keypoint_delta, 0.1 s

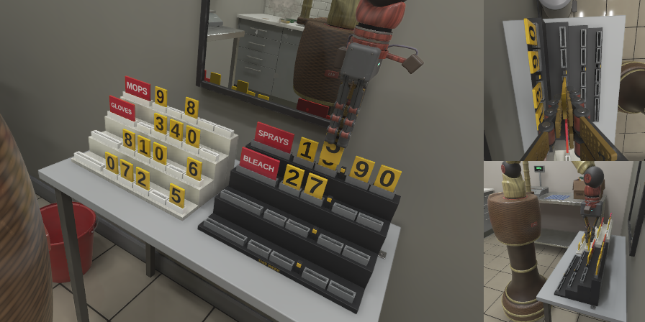R 232 252 605, -1 100 2, -51 1 -86, 5. Base. Camera 1272, 7 49 87, 99 -13 0

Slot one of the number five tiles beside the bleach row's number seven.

R536528479499500495504500504 B500500500
